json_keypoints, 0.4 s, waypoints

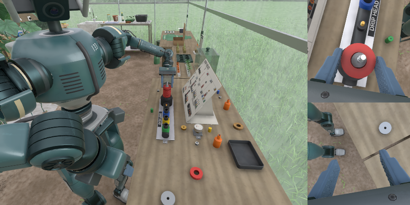R 381 -173 303, -6 43 -90, 99 16 1, 66. L 195 524 151, 26 -52 -81, -90 -43 -1, 53. Base. Camera 579 -326 648, -41 72 -56, 87 49 -1
{"right": {"points": [388.9, -224.2, 411.4, 339.0, -180.0, 302.9, 423.4, -166.3, 303.3]}, "left": {"points": [163.9, 587.3, 248.5, 161.6, 508.8, 150.7, 227.5, 540.0, 151.3]}, "base": [0.0, 0.0, 0.000]}

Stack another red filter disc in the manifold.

{"right": {"points": [388.7, -224.7, 411.7, 339.0, -180.4, 303.2, 423.4, -166.8, 303.7]}, "left": {"points": [164.0, 587.1, 246.4, 155.8, 506.0, 148.4, 233.5, 542.8, 149.2]}, "base": [-0.1, 0.1, 0.000]}
